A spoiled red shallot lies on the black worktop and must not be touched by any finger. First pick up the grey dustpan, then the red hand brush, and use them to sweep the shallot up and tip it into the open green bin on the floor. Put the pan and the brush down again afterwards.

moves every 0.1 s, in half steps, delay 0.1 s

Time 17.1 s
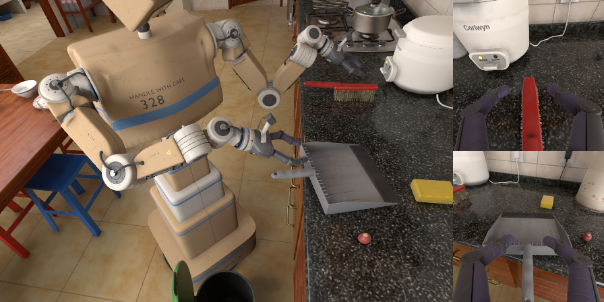C544 R539636383590542507508500400046t500469646i500531647e424627367 L617638489583553484481500402057t500537646i500463646e530657489

R496508501e505518497 L496510501e506524499
hold
hold
hold
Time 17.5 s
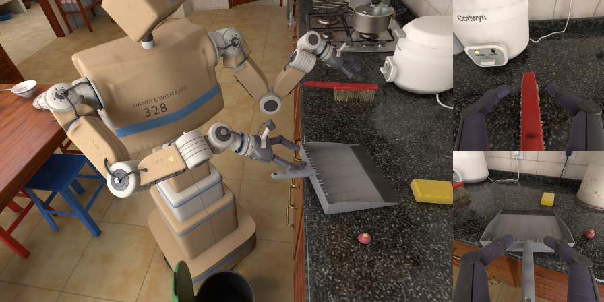C544 R539639383590542507508500400046t500469646i500531647e424631367 L617642489583553484481500402057t500537646i500463646e531662489

hold
R504514501
R511530502
R516540501500498500500
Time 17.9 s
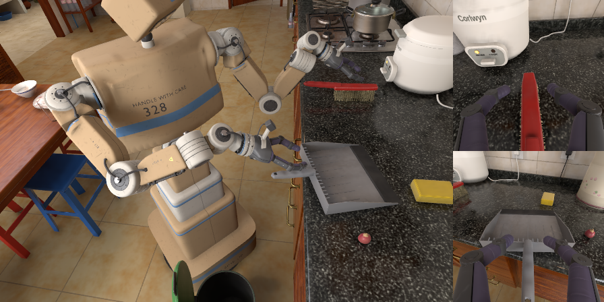C544 R539641383590542507508500400046t500469646i500531647e424632367 L617642489583553484481500402057t500537646i500463646e531662488

R520550500
R521554502502498500500
R519550502t500504500i500495500
R516542501
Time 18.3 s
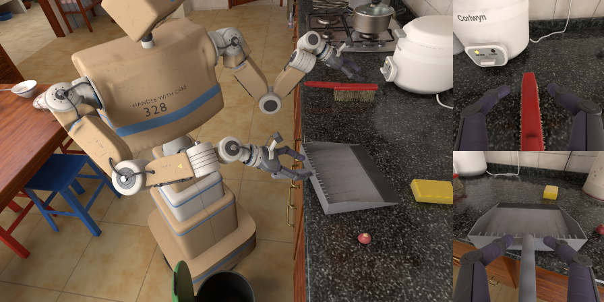C544 R544651383590543509509500400046t500469646i500531647e426634371 L617642489583553484481500402057t500537646i500463646e531662488

R510532500t500505500i500495500
R504516501t500504500i500495500
Rt500504500i500495500
Rt500504500i500495500
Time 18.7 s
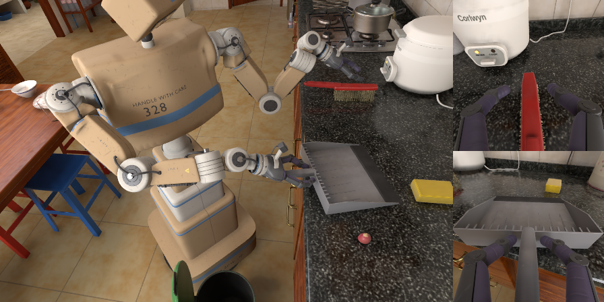C544 R547659383590543509510501400034t500474646i500525647e428636374 L617642489583553484481500402057t500537646i500463646e531662488

Rt500504500i500495500
Rt500504500i500495500
Rt500504500i500495500
Rt500504500i500495500
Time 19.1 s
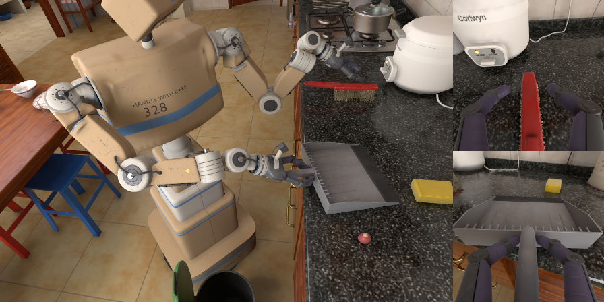C544 R547659383590542509510501400023t500479646i500519647e428636374 L617642489583553484481500402057t500537646i500463646e531662488

Rt500502500i500495500
Rt500505498i500491497
Rt500516493i500476488
R496494501t500526486i500463477 L496498501
R496480503499498496500t500528485i500461475 L486510503
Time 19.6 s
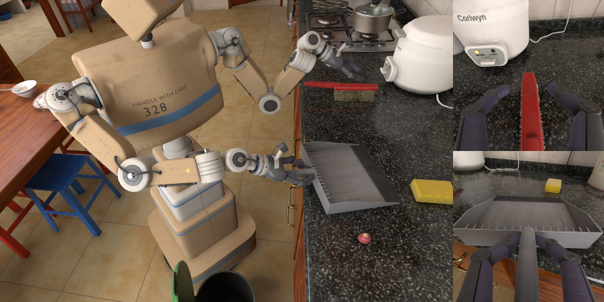C544 R547659383590543509510501400016t500482645i500515646e428636374 L617642489583553484481500402057t500537646i500463646e531662488

R498460500501498494500t500528485e504484491 L475524505
R498438500501500494500e505474485 L464538505500498500500
R498426500t500527486e510472490 L460544506t500495500i500505500
R498434502501500496500e511476494 L464542505
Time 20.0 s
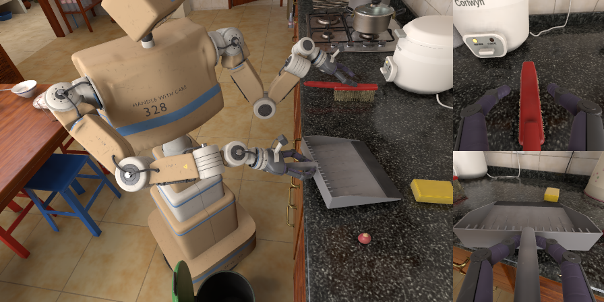C544 R548650383591540509510500401015t500483645i500515646e428633372 L611649490583553484481500402057t500537646i500463646e525665484

R498450502 L472532504t500495500i500505500
R498474500499500496500 L484516503t500496500i500505500
Lt500496500i500505500
Lt500496500i500505500
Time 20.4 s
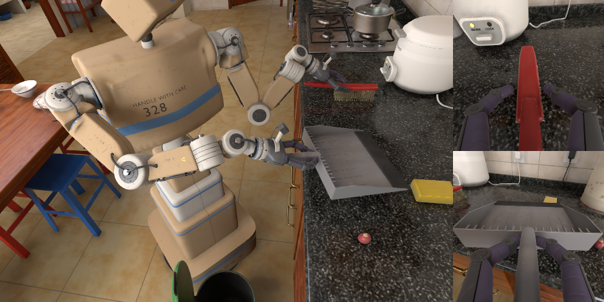C544 R548642383592538509510500401015t500483645i500515646e429629371 L607655491584553484482500402044t500531646i500470646e518666476

Lt500496500i500505500
Lt500496500i500504500
Lt500496500i500504500
Lt500496500i500504500
